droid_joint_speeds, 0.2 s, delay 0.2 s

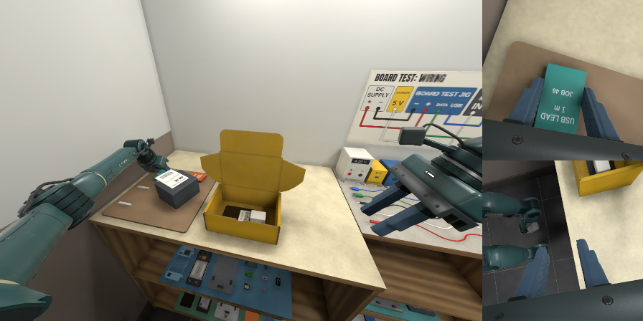R joints 62 54 -31 120 -71 102 -24, 365 -179 226, -1 50 -86, 100 0 -1, 35. L joints 67 45 -53 38 -111 58 -9, 667 523 27, 52 4 -85, 7 -100 0, 47. Torso joints 338. Base. Camera 117 19 470, 84 18 -51, 21 -98 0

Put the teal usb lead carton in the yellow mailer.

[-0.01, 0.01, 0.01, 0.01, 0.00, 0.00, 0.00, 0.68, 0.16, 0.11, -0.03, 0.22, -0.04, 0.24, 0.14, 0.67, 0.000, 0.000, 0.000, 0.00]
